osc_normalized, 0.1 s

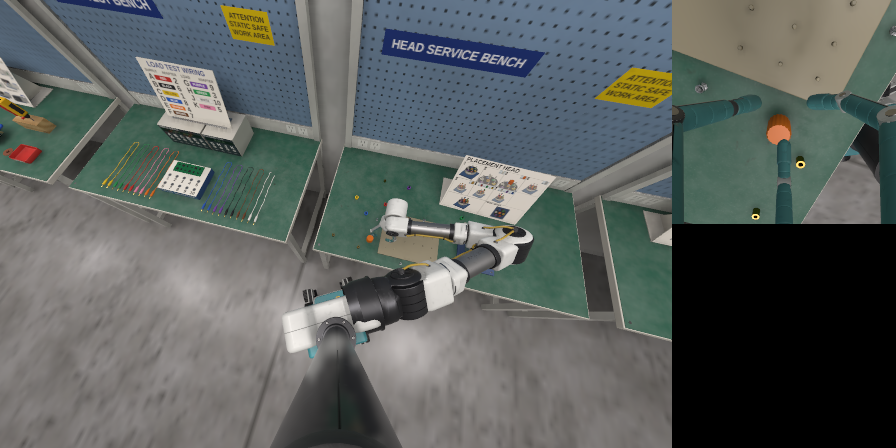R 316 -344 94, -1 0 -100, -78 62 1, 52, tips 0 -32 200, 28 17 200, -28 16 200. Base. Camera 28 -27 1179, 35 -9 -93, -26 -96 -1

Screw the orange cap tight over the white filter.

[0.017, 0.051, -0.085, 0.004, 0.011, 0.031, 0.41, 0.000, 0.000, 0.000, 0.000, 0.000, 0.000, 0.000, 0.000, 0.000, 0.000, 0.000, 0.000]
